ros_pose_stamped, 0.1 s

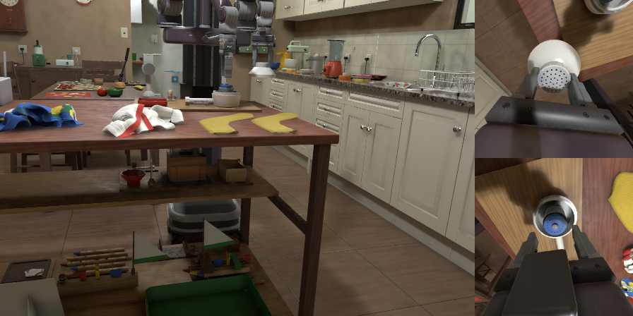R 554 13 1001, -1 0 -100, 100 -1 -1, 70. L 444 192 1042, 0 0 -100, -51 -86 0, 57. Base. Camera 2162 -284 1091, -94 21 -26, 21 98 4
right_pose: {position: {x: 0.5543, y: 0.0126, z: 1.0013}, orientation: {x: -0.709, y: -0.705, z: 0.004, w: 0.003}}
right_gripper: {position: 0.0703}
left_pose: {position: {x: 0.4436, y: 0.1917, z: 1.0416}, orientation: {x: 0.964, y: -0.265, z: 0.002, w: 0.000}}
left_gripper: {position: 0.0573}
base: {forward: 0.0000, left: 0.0000, turn_left: 0.000}

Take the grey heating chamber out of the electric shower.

right_pose: {position: {x: 0.5566, y: 0.0149, z: 0.9931}, orientation: {x: -0.708, y: -0.706, z: 0.000, w: 0.002}}
left_pose: {position: {x: 0.4430, y: 0.1915, z: 1.0420}, orientation: {x: 0.964, y: -0.265, z: 0.003, w: 0.000}}
left_gripper: {position: 0.0472}
base: {forward: 0.0000, left: 0.0002, turn_left: 0.000}
